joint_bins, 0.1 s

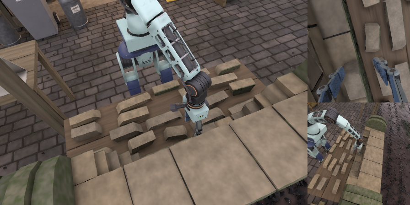R joints 16 55 28 86 -32 46 -66, 599 29 183, 2 1 -100, -100 0 -2, 77. Torso joints 425. Base. Camera 918 -202 919, -57 13 -81, 36 93 -10

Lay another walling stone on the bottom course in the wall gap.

137 126 128 136 125 124 125 146 128 128 128 128
